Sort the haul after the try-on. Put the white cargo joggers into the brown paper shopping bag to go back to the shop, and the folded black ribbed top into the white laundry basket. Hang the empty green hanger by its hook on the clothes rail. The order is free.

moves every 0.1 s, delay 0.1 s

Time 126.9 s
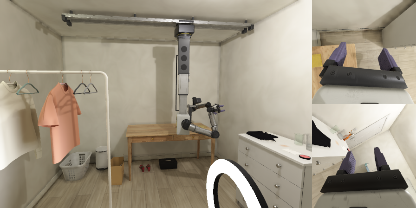C506 R714570749571479433467406495051e688657754 L741609883566574491487500401085e666597952

B540514421
B541516419
B541519418
B541523417
B540526416
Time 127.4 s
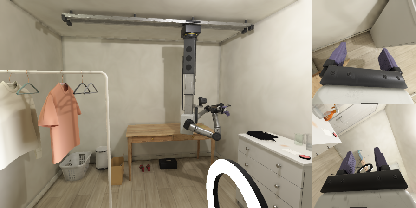C506 R710570720548479415467406505051e687657733 L776609840560574472458500409085e725597929

B538528416
B536530417
B534532418
B531533420
B527533422
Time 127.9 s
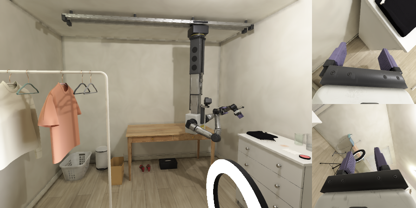C506 R697570701519479404471406515051e680657721 L798609794548574454431500427085e778597894

B524533424
B520533427
B517532431
B515530434
B512528439
